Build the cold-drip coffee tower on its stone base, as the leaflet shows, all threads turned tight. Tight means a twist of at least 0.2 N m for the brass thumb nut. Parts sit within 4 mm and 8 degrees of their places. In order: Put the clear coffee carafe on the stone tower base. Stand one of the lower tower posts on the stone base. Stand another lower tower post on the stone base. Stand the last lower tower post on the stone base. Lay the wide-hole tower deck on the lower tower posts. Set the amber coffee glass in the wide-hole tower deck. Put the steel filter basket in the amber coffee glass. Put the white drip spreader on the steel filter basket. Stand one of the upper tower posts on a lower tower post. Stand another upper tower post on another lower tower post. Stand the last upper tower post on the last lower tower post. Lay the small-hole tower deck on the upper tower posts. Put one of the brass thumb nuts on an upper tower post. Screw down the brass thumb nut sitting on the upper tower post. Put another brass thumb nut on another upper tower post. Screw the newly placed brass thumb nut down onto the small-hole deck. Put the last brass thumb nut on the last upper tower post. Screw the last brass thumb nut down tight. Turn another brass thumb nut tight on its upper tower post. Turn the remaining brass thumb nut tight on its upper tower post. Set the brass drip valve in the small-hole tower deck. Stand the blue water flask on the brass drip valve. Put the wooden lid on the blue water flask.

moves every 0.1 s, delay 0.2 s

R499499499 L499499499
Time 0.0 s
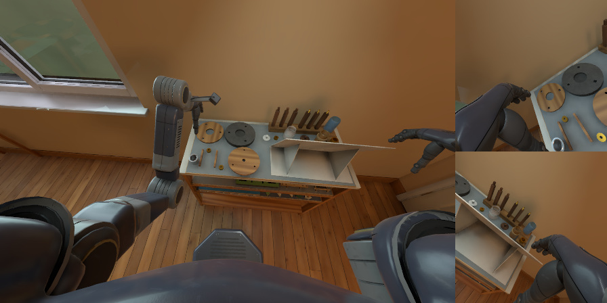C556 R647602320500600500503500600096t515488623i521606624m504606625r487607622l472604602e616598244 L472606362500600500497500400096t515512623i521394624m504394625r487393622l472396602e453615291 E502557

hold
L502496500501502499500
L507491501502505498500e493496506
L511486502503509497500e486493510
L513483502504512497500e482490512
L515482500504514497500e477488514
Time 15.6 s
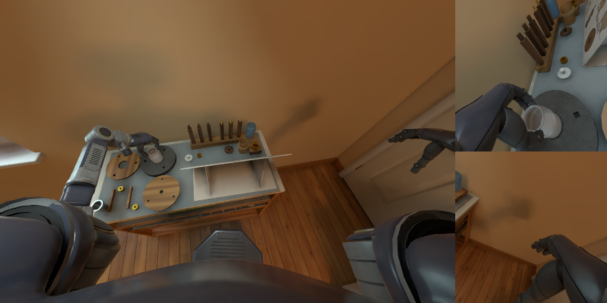C556 R648602320500600500503500600096t515488623i521606624m504606625r487607622l472604602e616598244 L405658359499600500436499423041t515482624i524426625m506426625r490458556l478458551e398605265 E502557

L500504498502500501500
L500504498502500501500
L500504497502500500500
L501504498501500500500
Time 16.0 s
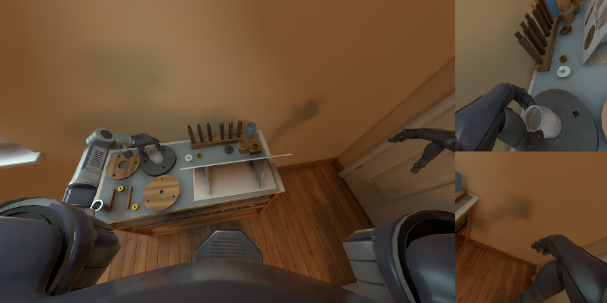C556 R648602320500600500503500600096t515488623i521606624m504606625r487607622l472604602e616598244 L405660358499600502436501423041t515482624i524426625m506426625r490458556l478458551e399606264 E502557

L500503499
hold
hold
hold
Lt501491499i499505499m500505499
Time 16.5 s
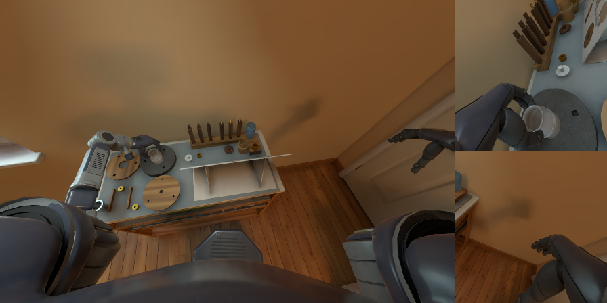C556 R648602320500600500503500600096t515488623i521606624m504606625r487607622l472604602e616598244 L405661358499600503436501423042t515482624i523425625m506426626r490458556l478458551e400607263 E502557

Lt499500500i500500501m500501500
Lt500502500i500498500m500498500
Lt500503500i500497500m500497500
Lt500503500i500496500m500496500
Lt500507500i500493500m500492500r500501502l500501501
L500499499r500503503l501503503
Lt500504500r500502506l501502505
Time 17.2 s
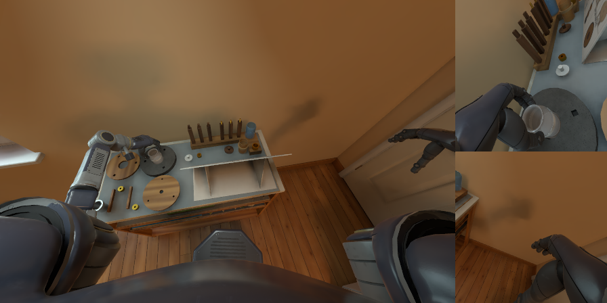C556 R648602320500600500503500600096t515488623i521606624m504606625r487607622l472604602e616598244 L405662358498600503436501423051t515487624i524420626m506421626r490458556l478459551e400607263 E502557

Lr500501504
Lr500500503l500500502
Lr500500502l500500502
L500499499r500500502
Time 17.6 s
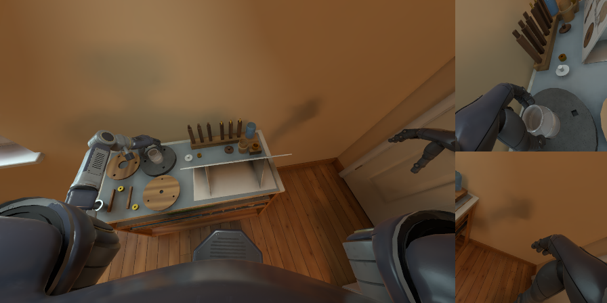C556 R648602320500600500503500600096t515488623i521606624m504606625r487607622l472604602e616598244 L405661358499600503436501423059t515491624i524417626m506416626r490460562l479461556e400607263 E502557

L501491499r500500502
L501478500500499500500r500500502l500500502
L508471505500495500500r500500502e493493500
L522472512500488500500r500500502e496495503
L531475517500484500500
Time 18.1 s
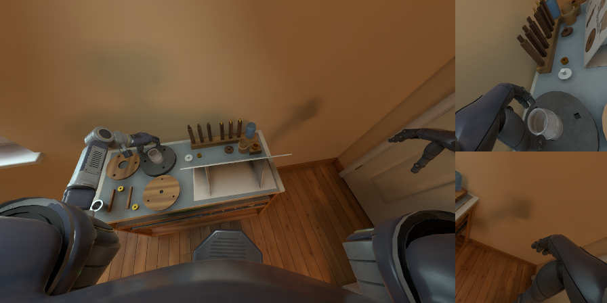C556 R648602320500600500503500600096t515488623i521606624m504606625r487607622l472604602e616598244 L407654359498600503439501421059t515491624i524417626m506416626r490460565l478461559e398605263 E502557

L534478519499482499500l501500501
L535481519499482499500
L535482519500481499500
L534481519500481499500
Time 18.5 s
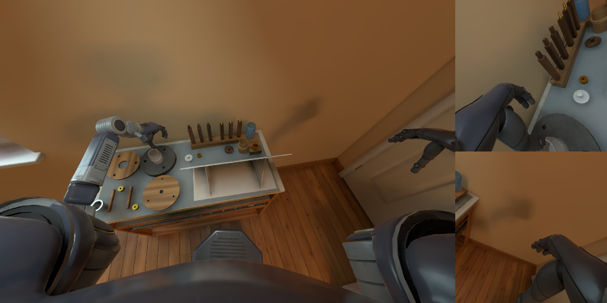C556 R648602320500600500503500600096t515488623i521606624m504606625r487607622l472604602e616598244 L421644368498600501462500408059t515491624i524417626m506416626r490460566l479461560e399605268 E502557

L534481518500481499500
L534481518500481499500
L534481519500482499500e514490534
L533482519500482499500e516487535
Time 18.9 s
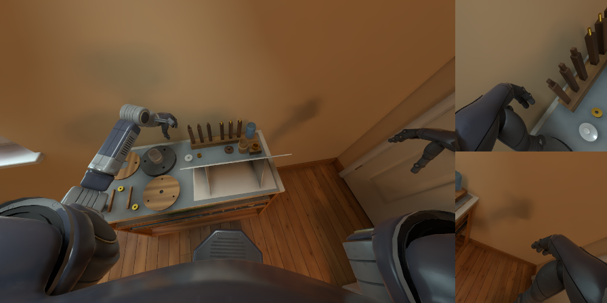C556 R648602320500600500503500600096t515488623i521606624m504606625r487607622l472604602e616598244 L436636376499600500490500401059t515491624i524417626m506416626r490460566l479461560e404603280 E502557

L531484517500483499500e519487534
L524490513500486499500
L515500508500491500500
L507504503500496500500
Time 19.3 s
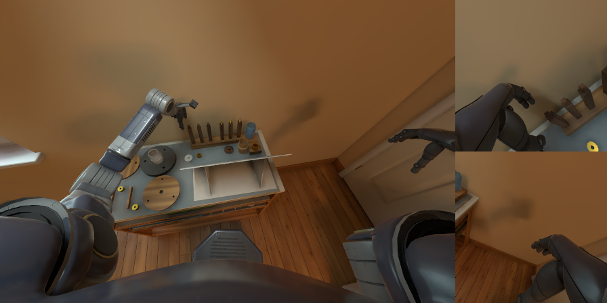C556 R648602320500600500503500600096t515488623i521606624m504606625r487607622l472604602e616598244 L450629384500600500514500401059t515491624i524417626m506416626r490460566l479461560e411598294 E502557

L501503500
hold
hold
hold
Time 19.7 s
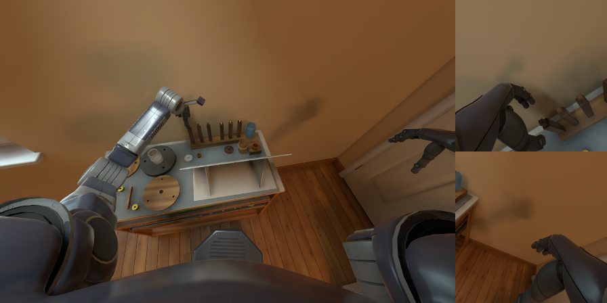C556 R648602320500600500503500600096t515488623i521606624m504606625r487607622l472604602e616598244 L452631386500600500518500402059t515491624i524417626m506416626r490460566l479461560e414598295 E502557

hold
L498509498500499500500t500496500i500504500m501504500
L497518498t500488500i500512500m501512500
L497520498501499499500t500488500m500512500
L498519499t500498500i500501500m500501500
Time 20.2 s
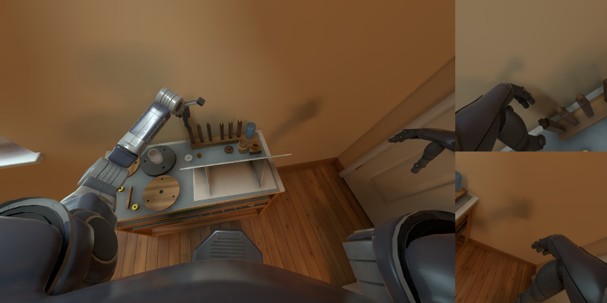C556 R648602320500600500503500600096t515488623i521606624m504606625r487607622l472604602e616598244 L451635385500600500519500402051t515487625i524421626m507420626r490460566l479461560e414600294 E502557

L499518499500500500500t500495499i500503499m500503499r500500499l500500499
L500517499t500498500i500503500m500503500r499500500l499500500
L500516499t500496500l499500500
L499514498t500498500i500501500m500501500l500500501e501502498
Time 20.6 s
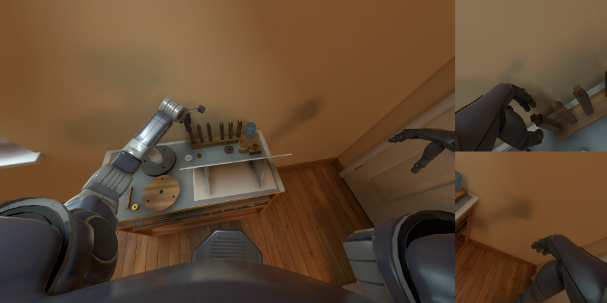C556 R648602320500600500503500600096t515488623i521606624m504606625r487607622l472604602e616598244 L451643385500600500519500402037t515479624i524428625m507427625r490460566l479461559e416603292 E502557

L499508499t501490498i499505499m500505498r500499498l501500498
Lt500499500i500501500m500501500r501500500l501500500
hold
Li501498500m500498501r500500501
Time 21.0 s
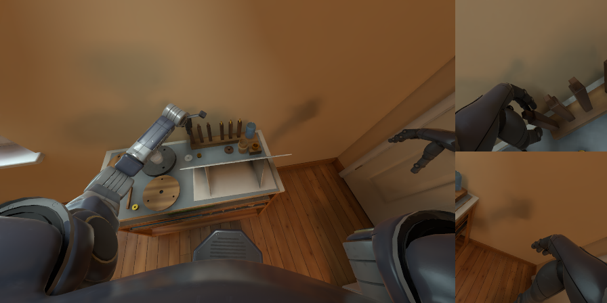C556 R648602320500600500503500600096t515488623i521606624m504606625r487607622l472604602e616598244 L451647385500600500519500402026t516473623i523432625m506432624r490460565l479461559e416604291 E502557

Lt500498500i500504500m500504500
Lt500496500i500505500m500505500
Lt500495500m500505500
Lt500496500i500505500m500505500
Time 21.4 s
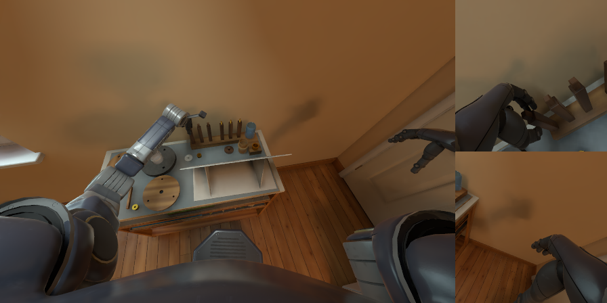C556 R648602320500600500503500600096t515488623i521606624m504606625r487607622l472604602e616598244 L451647385500600500519500402028t515475624i524432625m506432625r490460566l479461560e416604291 E502557

Lt500496500i500505500m500505500
Lt500496500i500505500m500505500
Lt500501500m500503500
Lt500495499i499503499m500502499l500500499
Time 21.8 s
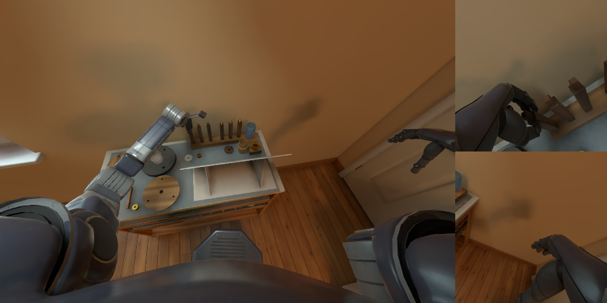C556 R648602320500600500503500600096t515488623i521606624m504606625r487607622l472604602e616598244 L451647385500600500519500402018t515471624i524438626m506438626r490460566l479461560e416604291 E502557

Lt501488496i499505498m500504497r500500497l500500497
Lt502482495i499506498m499506497l501500497
L499498499t502484495i499506498r500500497
L499490498i499508497m499508497r500500497l501499497
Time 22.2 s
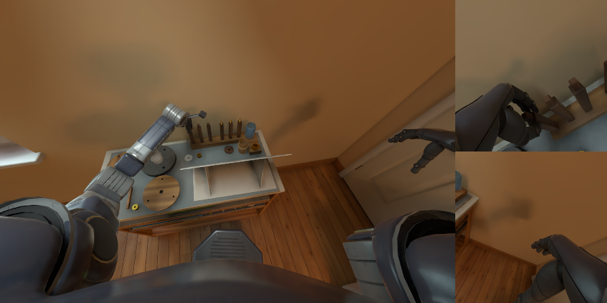C556 R648602320500600500503500600096t515488623i521606624m504606625r487607622l472604602e616598244 L451647385500600500519500402016t515470624i524439625m507439625r490460564l479461557e416604291 E502557

L497482497
L484479492t501485496r500500497
L471480486r500500497l500500498
L461482481e478500480
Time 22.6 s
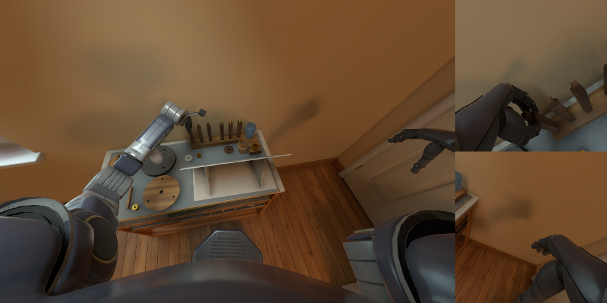C556 R648602320500600500503500600096t515488623i521606624m504606625r487607622l472604602e616598244 L448641384500600500519500402015t515470624i524440625m506440625r490460561l479460555e413603290 E502557

L455482478m500507497r500499497l500500498
L453482477
L454483477
L454482478r500499499l500499499e482497476
